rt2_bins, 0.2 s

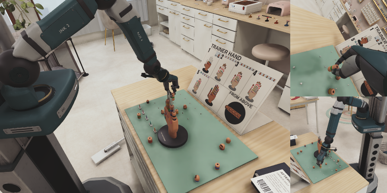R 540 329 82, 10 -10 -99, 72 70 0, 5, tips 15 31 124, 16 59 126, 6 44 70. Base. Camera 465 -512 685, -7 81 -58, 99 0 -12

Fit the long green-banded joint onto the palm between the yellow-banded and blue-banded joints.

0 125 106 157 128 128 121 255 128 128 128 128 128 128 128 128 127 128 128 128
